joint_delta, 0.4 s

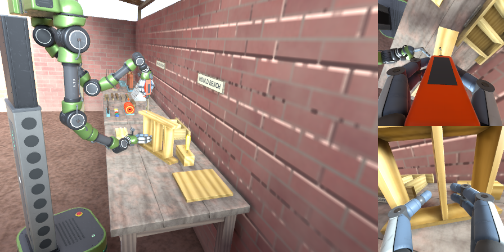R joints -6 -9 65 139 -42 -57, 545 -156 135, 99 -13 1, -13 -99 0, 36, tips 0 -27 145, 12 26 146, -12 26 147. L joints -31 34 97 -24 -95 -151, 604 -39 418, 3 -1 -100, 99 14 3, 35, tips 0 26 144, 12 -27 145, -12 -26 145. Torso joints 749. Base. Camera -316 -1448 745, 66 69 -31, 74 -67 8

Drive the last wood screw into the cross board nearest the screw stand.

R501502501496503505501t500500500i500500500m500500500 L502484475507520505485t500468486i500527491m500526491 T498
